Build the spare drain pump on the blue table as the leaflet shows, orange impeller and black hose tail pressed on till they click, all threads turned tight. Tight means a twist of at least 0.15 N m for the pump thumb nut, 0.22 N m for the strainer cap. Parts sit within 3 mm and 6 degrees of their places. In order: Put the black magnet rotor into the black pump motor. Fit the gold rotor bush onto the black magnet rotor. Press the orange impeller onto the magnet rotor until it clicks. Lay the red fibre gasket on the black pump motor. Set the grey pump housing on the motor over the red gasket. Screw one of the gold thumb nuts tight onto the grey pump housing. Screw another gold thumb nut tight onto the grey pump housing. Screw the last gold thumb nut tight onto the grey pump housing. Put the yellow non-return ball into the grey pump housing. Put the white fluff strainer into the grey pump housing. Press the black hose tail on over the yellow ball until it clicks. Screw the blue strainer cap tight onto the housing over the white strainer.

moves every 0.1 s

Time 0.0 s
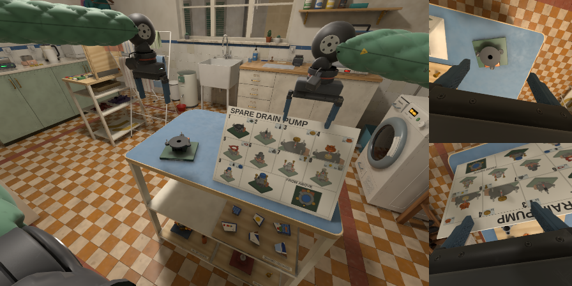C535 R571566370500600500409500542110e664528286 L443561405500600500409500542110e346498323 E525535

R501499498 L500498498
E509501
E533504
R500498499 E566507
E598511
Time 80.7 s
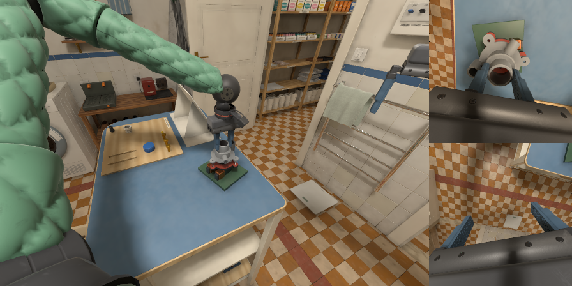C536 R601543330500600500423500563110e683522241 L508598379500600500410500457043e395487361 E526536

L500502498500499499500
L500503499
L499503499500500500500
L499503498
L500504498
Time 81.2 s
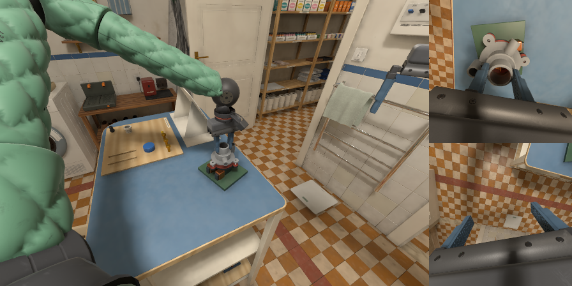C536 R601543330500600500423500563110e683522241 L508601379500600500410500456043e396488362 E526536

L500504499
L500503499
L499503499
L499503499
L499504499500500500510
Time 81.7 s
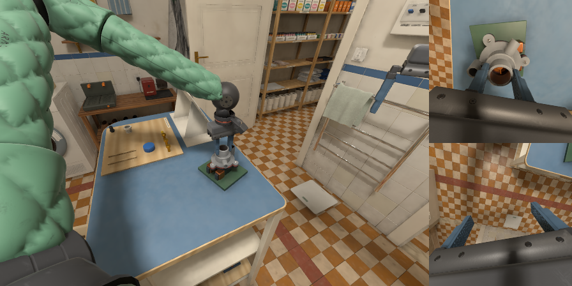C536 R601543330500600500423500563110e683522241 L508603379500600500410500456043e397489363 E526536

L500502499500500500509
hold
hold
L499499499
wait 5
L499498498
hold
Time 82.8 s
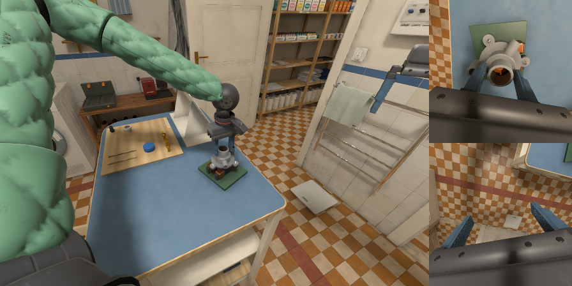C536 R601543330500600500423500563110e683522241 L508604379500600500410500456052e397489363 E526536

hold
L500491499
L499483500
L493477500e491500495
L485476500500499500500e481502492
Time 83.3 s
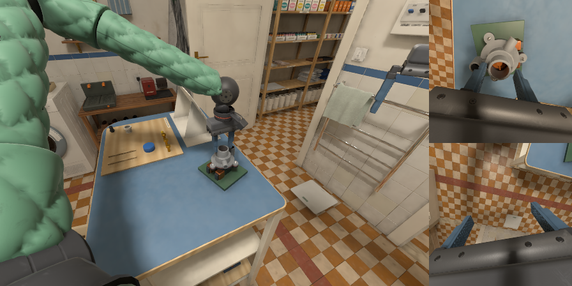C536 R601543330500600500423500563110e683522241 L507598379500600500410500456052e394488361 E526536

L468482503500497500500e469508488
L453491507500495500500e455516484
L445500512500494500500e452524483
L442505516500494500482e452529482
L443507521500493501500e455532482
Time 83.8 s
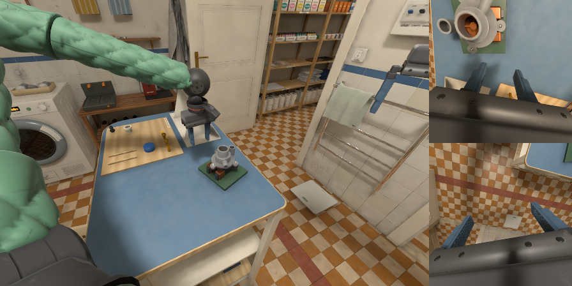C536 R601543330500600500423500563110e683522241 L482595384501600500414501448052e367498350 E526536

L446508524500493501500
L448509529501493501500
L451509532501493501500
L453514535500493501500e480528492
L459520535500493501500e488524498
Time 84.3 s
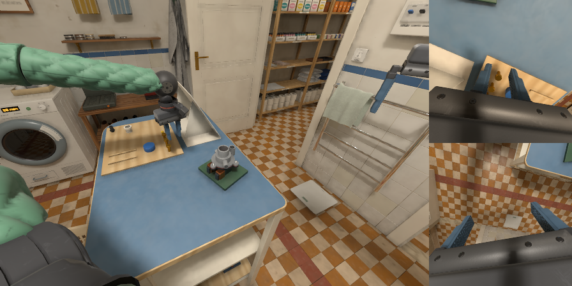C536 R602542331500600500423500563110e684522241 L457600398501600500421501439034e347516339 E526536

L468528530501493501500
L479531521501495501500
L489526511
L497517503501499501500
L500507499
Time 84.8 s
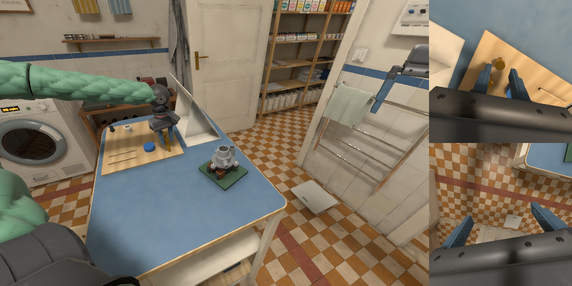C536 R602542330500600499423500563110e684522241 L445615410500600500427500432034e346523340 E526536

L500501498
hold
hold
hold
hold
hold
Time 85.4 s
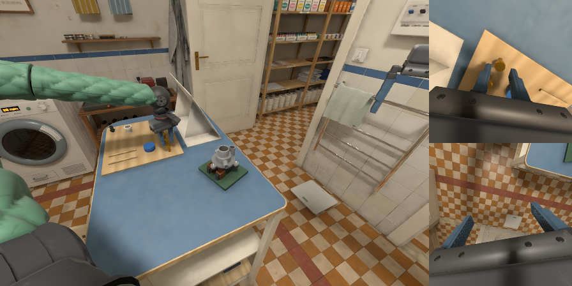C536 R602542330500600500423500563110e684522241 L445616410500600500427500432034e346523340 E526536

L501497498
hold
hold
hold
L501504499
L501508499
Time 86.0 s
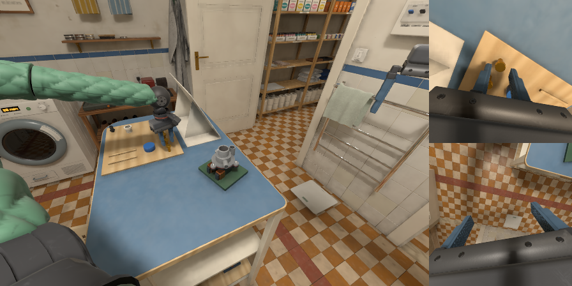C536 R602542330500600500423500563110e684522241 L445616410500600500427500432034e346523340 E526536

L501509499
L500506498
L500504498
hold
L500499499
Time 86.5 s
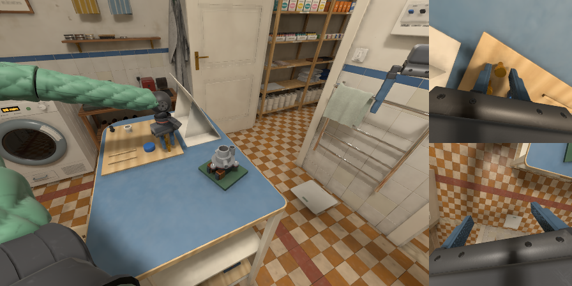C536 R602542330500600500423500563110e684522241 L445621410500600500427500432034e347523341 E526536

L500498499500500500478
hold
hold
hold
hold
hold
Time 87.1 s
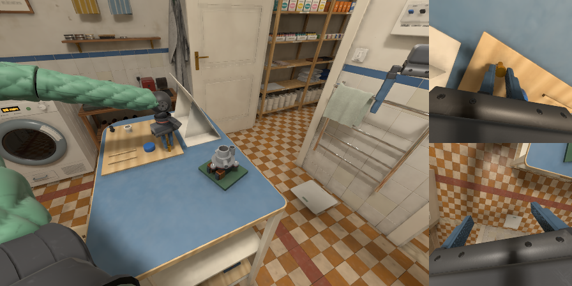C536 R602542330500600500423500563110e684522241 L445621410500600500427500432020e347523342 E526536

L500491498500500500490
L500481498
L502468494500499500500
L504459487500498500500e497494494
L511457473500496500500e496494493
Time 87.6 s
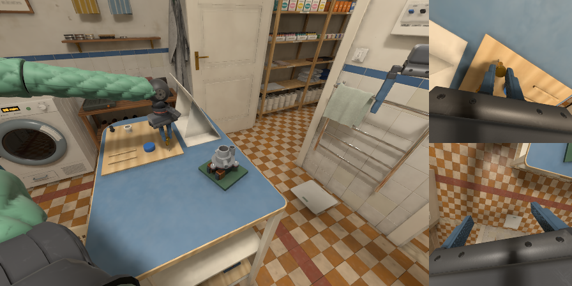C536 R602542330500600500423500563110e684522241 L446607407500600500428500430020e345522338 E526536

L518462460500494500500
L527471452500493500500
L533480451499492500500
L540485454499491500500e527464514
L546487459500491500500e536458519
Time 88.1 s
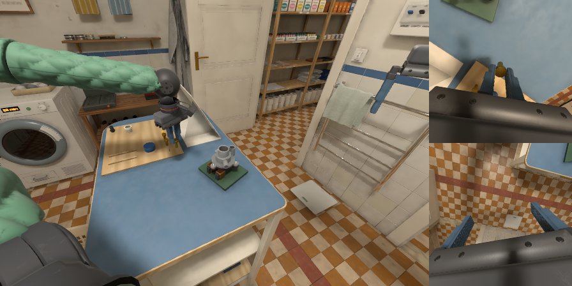C536 R602543331500600499423500563110e684522241 L464594383500600501440500420020e348512337 E526536

L552488464500491500500e547452524
L555489470499491499500
L557493478499491499500
L555499484500492499500
L545509490500494499500e557478527
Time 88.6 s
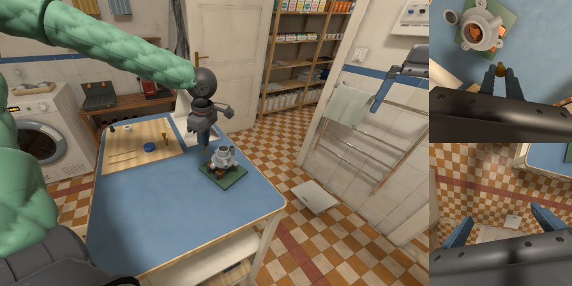C536 R601542331500600499423500563110e683522242 L493592370499600501453500412020e376487349 E526536

L530518495500496499500e542494525
L513520498500497499500
L504517499
L499509499
L499502499
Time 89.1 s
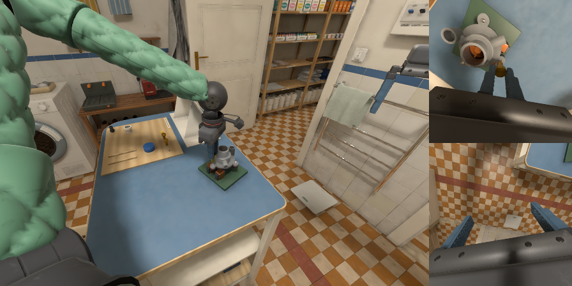C536 R601543330500600500423500563110e683522241 L498600370500600500456500410020e387486356 E526536

hold
hold
hold
hold
L499499500
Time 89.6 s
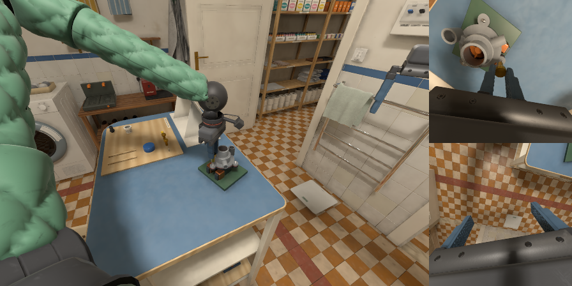C536 R601543330500600500423500563110e683522241 L498600370500600500456500410020e387486356 E526536

hold
L499499499
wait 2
L500499499
L500501499
L500503498500500501500
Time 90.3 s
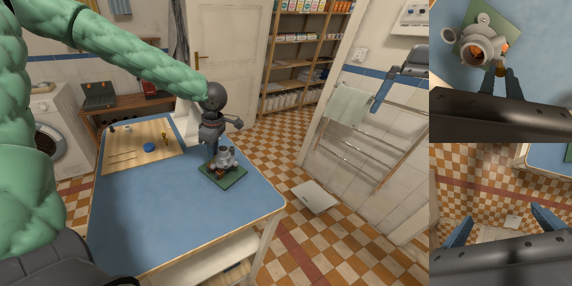C536 R601543330500600500423500563110e683522241 L498601370500600500456500410020e387486356 E526536

L500504498
L500504499
L499503499
L499503499
L500504499
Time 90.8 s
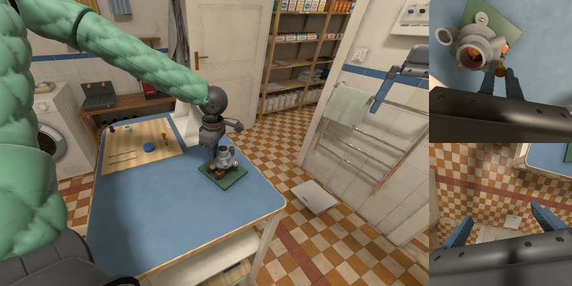C536 R601543330500600500423500563110e683522241 L498604370499600500456500410020e389486357 E526536

L500503499
L500501499
hold
hold
L499500499500512500500
L499500499500527500500e499513508
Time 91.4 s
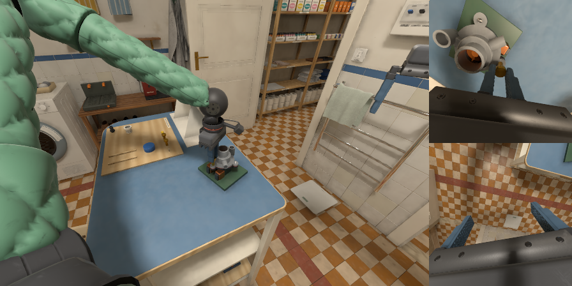C536 R601543330500600500423500563110e683522241 L498605370499600500450500414020e389487358 E526536

L499500499500540500500
L499500499500550500500
L500500499500555500500e496519509
L500500500499556500500
L500500500499556500500
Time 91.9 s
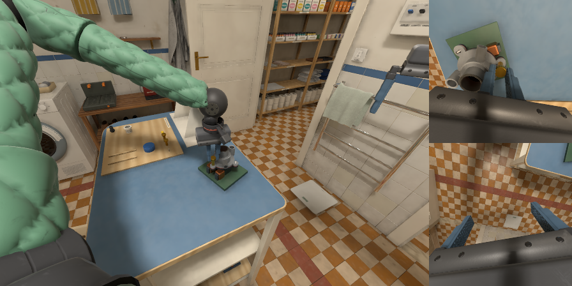C536 R601543330500600500423500563110e683522241 L498604370500600501401500487020e385495360 E526536

L500500499500556500500e498515508
L500500499501555500500
L500500500500555500500e499514507
L500500499500555500500
L500500499500555500500e500513506
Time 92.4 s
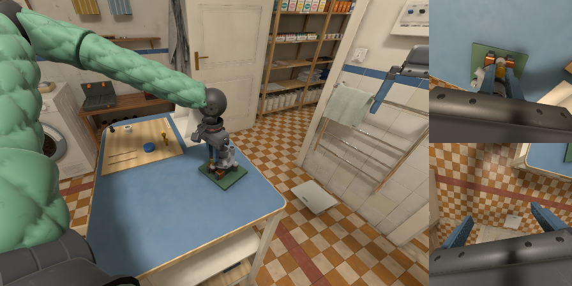C536 R601543330500600500423500563110e683522241 L498605370501600500439500579020e381502362 E526536

L500500499500556500500
L500500499500556500500e500514507
L500500499500556500500
L501500499500555499500
L501500499500556499500e501511506
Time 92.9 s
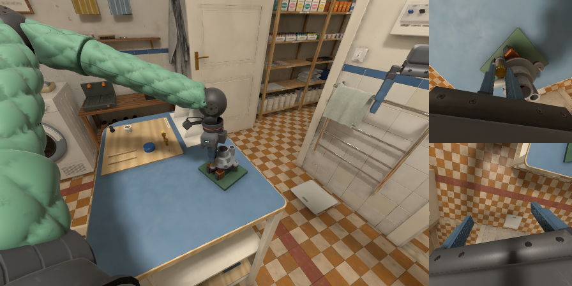C536 R601543330500600500423500563110e683522241 L498605370501600500539500592020e379507363 E526536

L500500499500556500500
L500500499500556500500e502512506
L501500499500556499500
L501500499500556499500
L500500499500555500500e504508506
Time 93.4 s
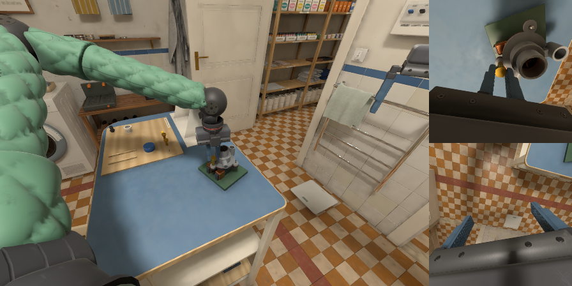C536 R601542330500600500423500563110e683522241 L498605370500600499599500512020e378511364 E526536

L500500499500556500500
L500500499500555499500e504510505
L500500498500555499500
L500500498500553500500
L500500499500544500500e508489501
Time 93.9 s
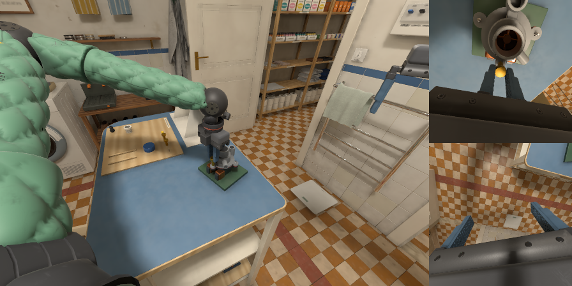C536 R601543330500600500423500563110e683522241 L498605370499600499561500420020e378514365 E526536

L500500499500533499510e513476497
L500500499500518500508
hold
L500499499500501500500
hold
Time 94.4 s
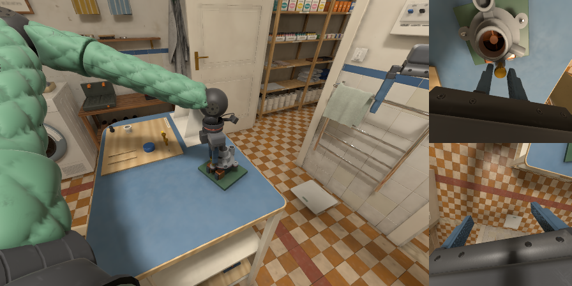C536 R601543331500600499423500563110e683522241 L498605370499600499533500406028e380507364 E526536

hold
hold
L500499499
hold
L500499499500497500500
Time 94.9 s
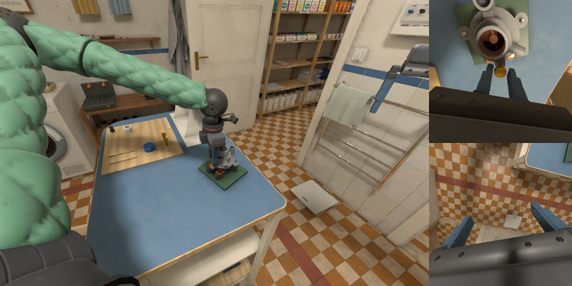C536 R601542330500600500423500563110e683522241 L498605370499600499533500406028e380508364 E526536

L500499499500483500500
L500498499500467500500
L499498499500454500500
L499498499500448500500
L500499499500445500500e508492501
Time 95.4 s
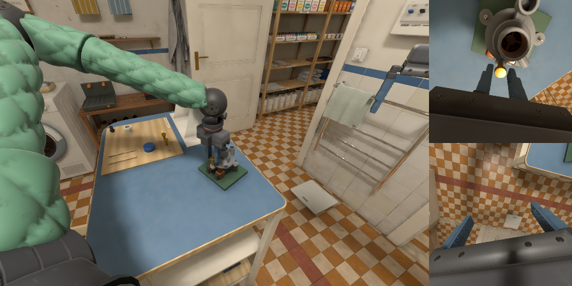C536 R601542330500600500423500563110e683522241 L498605370500600499583499445028e381503363 E526536

L500498499501444500500
L500499499500444500500
L500498499500444500500e510490500
L500498499500446501500
L500499499500445501500e511490501
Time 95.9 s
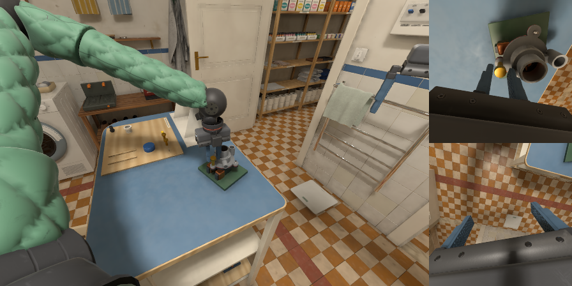C536 R601542330500600500423500563110e683522241 L498605370501600499593499536028e383497361 E526536

L500498499500445500500
L499498499500446500500
L499498499500445500500
L500499499500445500500e514486500
L500499499500445501500
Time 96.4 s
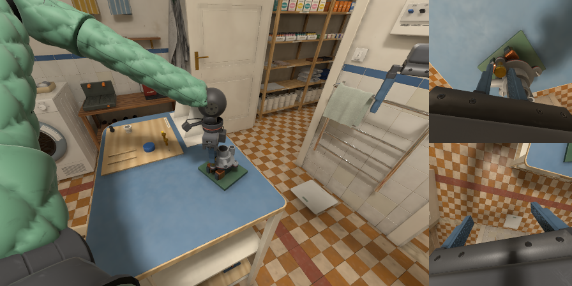C536 R601542330500600500423500563110e683522241 L498605370501600500506500600028e387489358 E526536

L500498499500445501500
L499498499500446500500e515486498
L499498499500445500500
L499499499500446500500
L500498499500443500500
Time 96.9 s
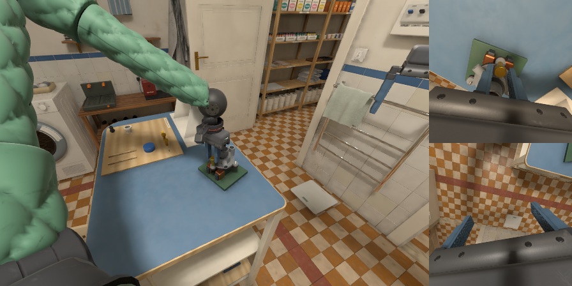C536 R601543330500600500423500563110e683522241 L498605370500600500416500554028e394479355 E526536

L500498499500443500500
L500498499500443500500
L499498499500443500500
L499498499500443500500
L499499499500445500500e525484494
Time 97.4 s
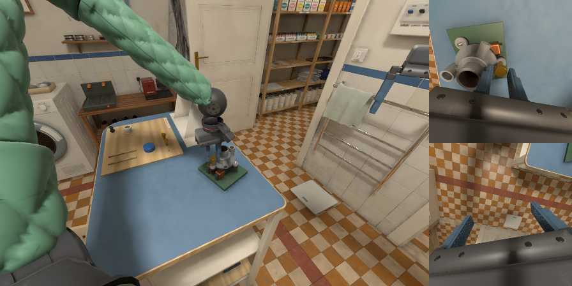C536 R601543330500600500423500563110e683522241 L498605370500600500413500450028e406465348 E526536

L499499499500451500500e504505505
L499499499500463500484e485522515
L498499500500480500500e489519514
hold
hold
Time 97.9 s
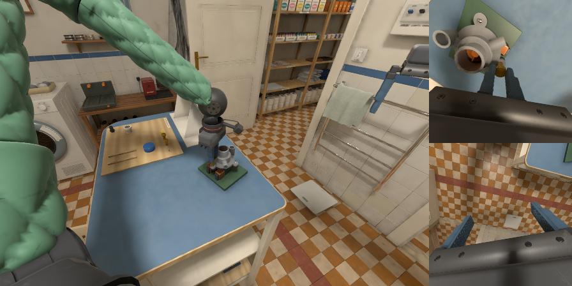C536 R601543330500600500423500563110e683522241 L498605370500600499454500411020e403468350 E526536

L499499500501500500500
hold
hold
L499499499500513500500e483528517
L499499499500528500500e467550526
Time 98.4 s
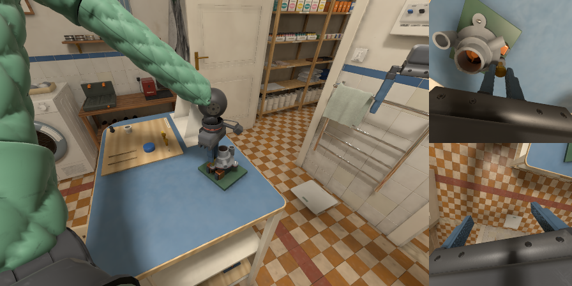C536 R601543330500600500423500563110e682522242 L498605370499600500447500415020e399472352 E526536

L499499499500541499500e472546522
L499499499500550499500
L500499499500554500500
L500499499500555500500e493522511
L500499500500555500500
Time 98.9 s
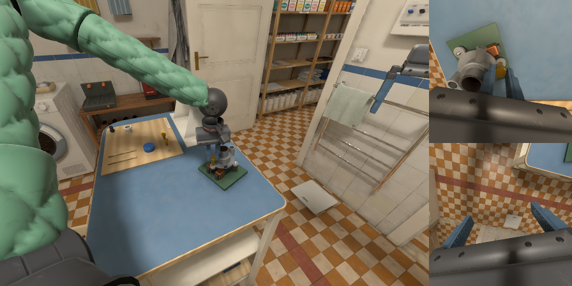C536 R601543330500600500423500563110e683522241 L498605370500600500402500480020e388488358 E526536

L500499499500555500500
L500499499500556500500e496519510
L500499499500554500500e498515508
L500499499500552500500e502506505
L500499499500550500500
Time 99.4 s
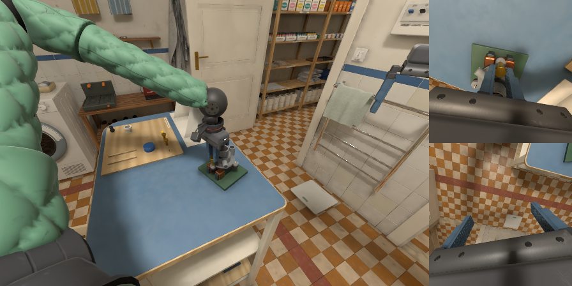C536 R601542330500600500423500563110e683522241 L498605370500600500440500580020e385495360 E526536

L500499499499552500500
L500499499499554500500
L500499499500555500500e499515508
L500499499500554499500
L500499499500554499500
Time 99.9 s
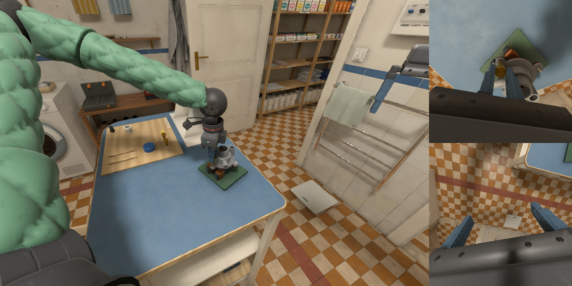C536 R601543330500600500423500563110e683522241 L498605370500600500537500593020e382501362 E526536

L500499499500554500500e501513507
L500499499500554500500
L500499499500555500500
L500499499500555500500e502511506
L500499499500556500500
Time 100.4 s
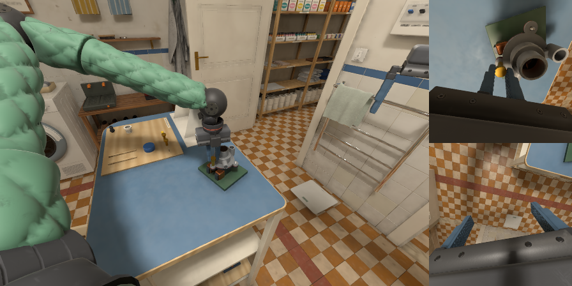C536 R601543330500600500423500563110e683522241 L498605370500600500599500515020e380506363 E526536

L500499499500554500500
L500499499500555500500e503511506
L500499499500555500500
L500500499500555500500
L500500499500546500500e507494502
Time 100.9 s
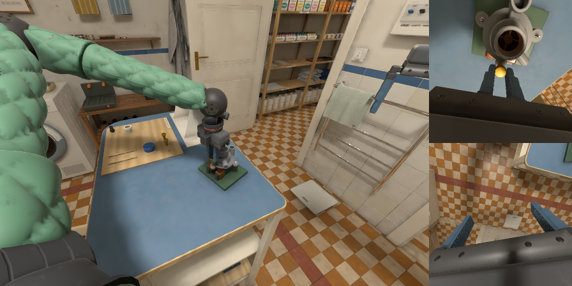C536 R601543330500600500423500563110e683522241 L498605370500600500564500423020e379510364 E526536

L500499499500536500510
L500499499500521500507
L500499499500507500500e506499503
L500499499500501500500
hold
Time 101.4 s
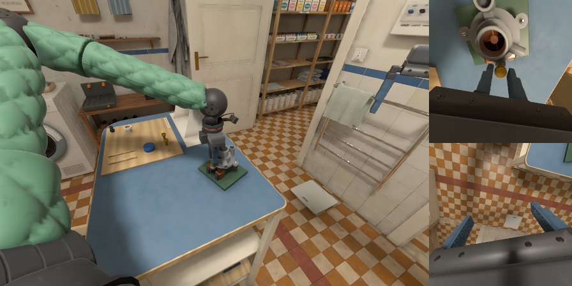C536 R601543330500600499423500563110e683522241 L498605370500600500533500406027e379508364 E526536

hold
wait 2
L500499498
hold
hold
L500498499500483500500
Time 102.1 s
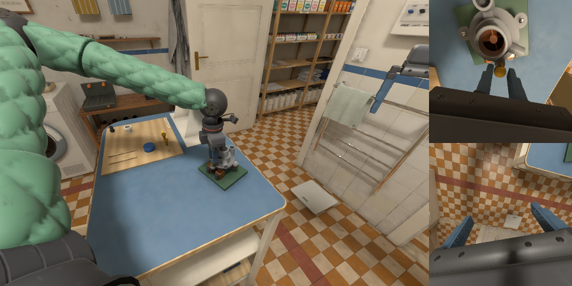C536 R601543330500600500423500563110e683522241 L498605370500600500533500406027e379508364 E526536

L500498499500465500500
L500498499500454500500
L500498499500447500500e508493501
L500499499500446500500
L499499499500445500500
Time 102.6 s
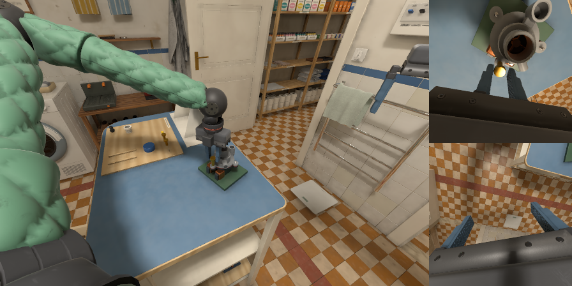C536 R601542330500600500423500563110e683522241 L498605370500600500593499463027e381503363 E526536

L499498499501444500500e509489500
L500498499500445501500
L500498499500446500500e511491501
L500499499500445500500
L500499499500444500500
